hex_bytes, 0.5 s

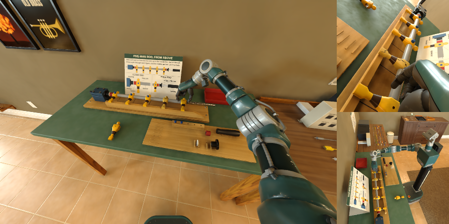R 90 427 538, -1 100 -1, -98 -1 18, 30, tips 15 16 124, 15 78 126, 6 43 74, -10 40 66, -22 39 59. Base. Head 0 44. Camera 529, -1 70 71, 100 1 0

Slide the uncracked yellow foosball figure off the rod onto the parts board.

8047F886D7F780E7EEB7E7FF8308007F37D9800800800800800800800800800800800800800800800
